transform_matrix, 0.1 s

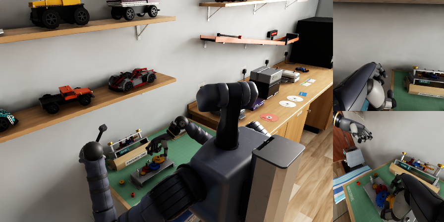R 476 -37 91, -33 52 -79, 85 53 -1, 23, tips 16 21 106, 17 73 107, 6 43 74, -9 40 66, -22 39 59. L 560 226 192, 26 -55 -79, -91 -42 0, 22, tips 16 -21 106, 17 -72 108, 6 -43 74, -10 -41 66, -21 -39 59. Base. Camera -296 554 848, 67 -59 -45, -67 -75 -3
right matrix: -0.416 0.847 -0.331 0.476 0.672 0.532 0.516 -0.037 0.613 -0.008 -0.790 0.091; gripper: 0.023; thumb: 0.016 0.021 0.106; index: 0.017 0.073 0.107; middle: 0.006 0.043 0.074; ring: -0.009 0.040 0.066; little: -0.022 0.039 0.059
left matrix: 0.337 -0.906 0.255 0.560 -0.720 -0.423 -0.551 0.226 0.607 0.002 -0.795 0.192; gripper: 0.022; thumb: 0.016 -0.021 0.106; index: 0.017 -0.072 0.108; middle: 0.006 -0.043 0.074; ring: -0.010 -0.041 0.066; little: -0.021 -0.039 0.059
base: 0.000 0.000 0.000

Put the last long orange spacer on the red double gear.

right matrix: -0.318 0.914 -0.252 0.461 0.753 0.405 0.518 -0.002 0.575 -0.025 -0.818 0.097
left matrix: 0.337 -0.906 0.255 0.560 -0.719 -0.423 -0.551 0.226 0.607 0.002 -0.794 0.192; index: 0.016 -0.073 0.108; middle: 0.006 -0.044 0.074; ring: -0.010 -0.041 0.065; little: -0.021 -0.039 0.060
